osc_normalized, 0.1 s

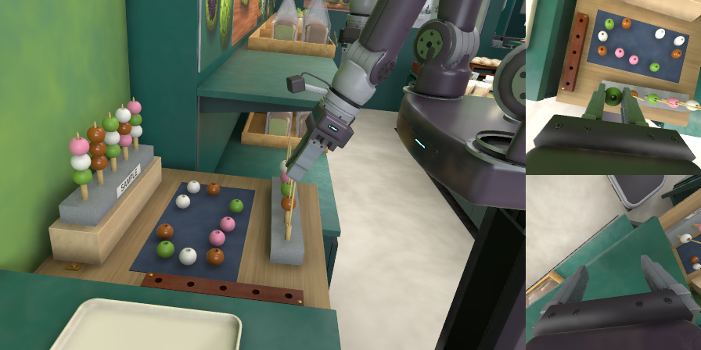R 219 -404 259, 0 0 -100, 43 90 0, 94. L 360 72 161, 44 3 -90, 5 -100 -1, 30. Base. Camera 393 740 450, 3 -91 -42, -99 -8 9

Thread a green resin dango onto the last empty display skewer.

[-0.004, 0.001, 0.001, 0.000, 0.000, 0.000, -1.00, -0.004, -0.003, -0.030, 0.000, 0.000, 0.000, 1.00, 0.000, 0.000, 0.000]
